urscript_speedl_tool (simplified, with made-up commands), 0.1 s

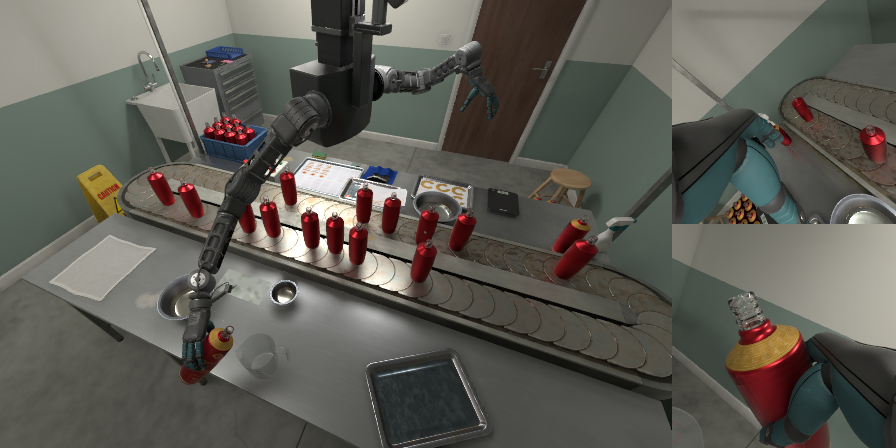R -391 866 327, 20 85 -49, -6 -49 -87, 70, tips 17 5 124, 20 89 125, 3 92 125, -13 89 122. L 581 488 1160, 0 100 0, -76 0 65, 96, tips 15 12 123, 21 -106 124, 4 -106 125, -13 -107 122. Base. Camera 1837, -1 70 72, 100 1 0

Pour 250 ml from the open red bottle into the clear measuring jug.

right: speedl(in_tool([-0.048, -0.045, 0.098, -0.19, -0.48, -0.37]), a=5)
right: rq_move(108)
right: set_thumb([0.000, 0.000, 0.000])
right: set_index([0.000, 0.000, 0.000])
right: set_middle([0.000, 0.000, 0.000])
right: set_ring([0.000, 0.000, 0.000])
left: speedl(in_tool([0.000, 0.000, 0.000, 0.00, 0.00, 0.00]), a=5)
left: rq_move(0)
left: set_thumb([0.000, 0.000, 0.000])
left: set_index([0.000, 0.000, 0.000])
left: set_middle([0.000, 0.000, 0.000])
left: set_ring([0.000, 0.000, 0.000])
set_base([0.000, 0.000, 0.00])
